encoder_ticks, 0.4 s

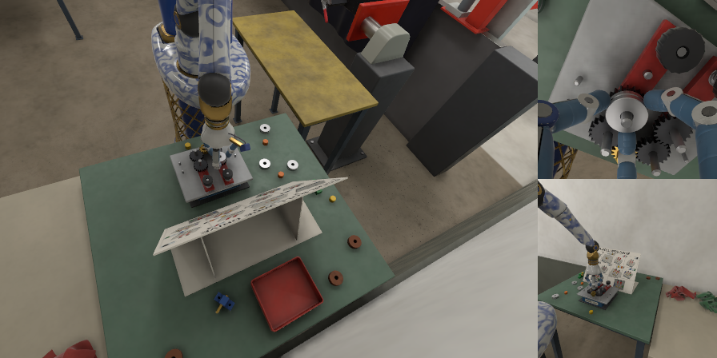R joints -10 28 -23 115 16 41 66, 471 -64 86, 1 0 -100, 3 -100 0, 37, tips 0 -26 146, 22 13 146, -24 13 146. Torso joints 576. Base. Camera 914 -191 725, -42 31 -85, 42 90 12
1931,2361,1787,3351,2227,2510,2796,37,0,-26,146,22,13,146,-24,13,146,576,0,0,2048

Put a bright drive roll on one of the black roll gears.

1926,2348,1781,3348,2219,2524,2802,40,0,-28,146,24,14,146,-25,13,146,575,0,0,2048
